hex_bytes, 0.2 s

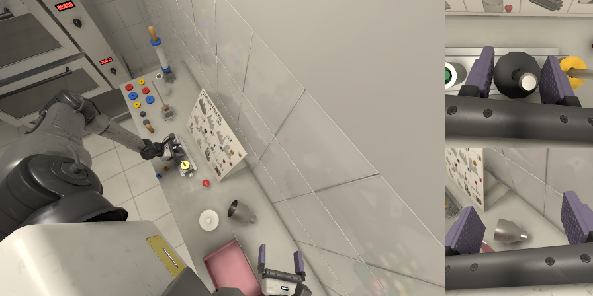R 174 616 -101, 16 35 92, 98 0 -18, 94. L -232 884 329, 65 73 24, 34 0 -94, 55. Base. Head 45 69. Camera 1010, 0 93 36, 100 0 0

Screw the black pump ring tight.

8008008008008008000007FE80C7FE5D27F1A597A6800800800800800
